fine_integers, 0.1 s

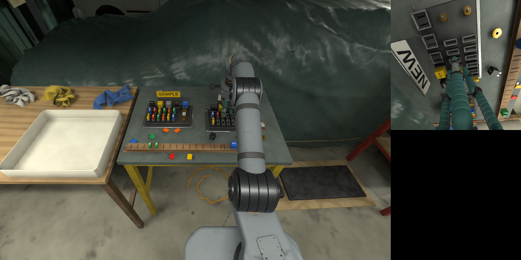R 751 4 72, 10 0 -99, -86 -50 -9, 34. Base. Head 0 49. Camera 18 169 756, 66 0 -75, 0 -100 0
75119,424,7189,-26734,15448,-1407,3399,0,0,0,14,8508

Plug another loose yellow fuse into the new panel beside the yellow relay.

75222,370,6641,-26733,15452,-1389,2516,3,-18,2,22,8508
